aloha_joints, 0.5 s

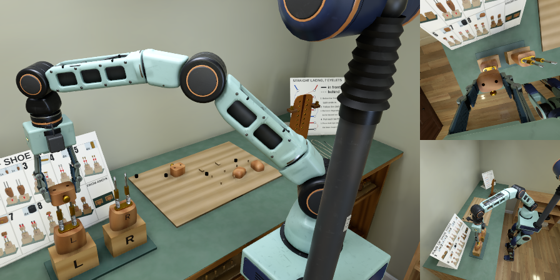R joints -42 44 9 56 -6 80 49, 463 450 294, -1 0 -100, 0 -100 0, 58. Torso joints 438. Base. Camera -308 594 811, 69 -55 -47, -61 -79 3
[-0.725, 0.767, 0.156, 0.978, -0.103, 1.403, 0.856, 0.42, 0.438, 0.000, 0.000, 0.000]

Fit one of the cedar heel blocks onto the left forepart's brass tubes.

[-0.724, 0.772, 0.155, 0.996, -0.103, 1.381, 0.855, 0.35, 0.438, 0.000, 0.000, 0.000]
